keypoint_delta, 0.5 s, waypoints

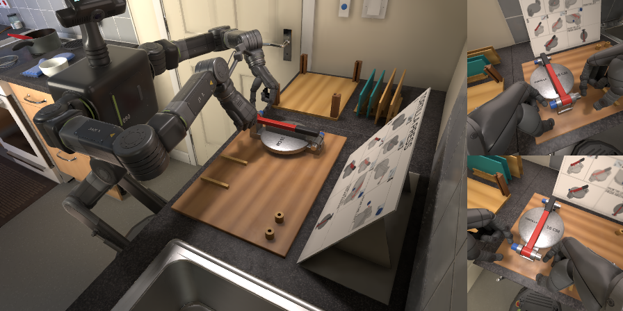R -24 562 859, -12 86 50, 79 39 -47, 15, tips 15 26 124, 15 68 125, 7 43 73, -10 41 66, -21 40 59. L 35 568 949, -34 88 -33, -86 -15 49, 16, tips 15 -25 125, 15 -69 126, 7 -43 74, -10 -41 65, -22 -39 59. Base. Camera 657, -6 63 77, 100 9 0

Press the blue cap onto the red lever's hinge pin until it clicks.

R499499501494498501501501497t500500500i500499500m500500501r500499501l500500501 L486490492516512523516510521t500500500i500500500m500500500r500500500l500499500 B500500500
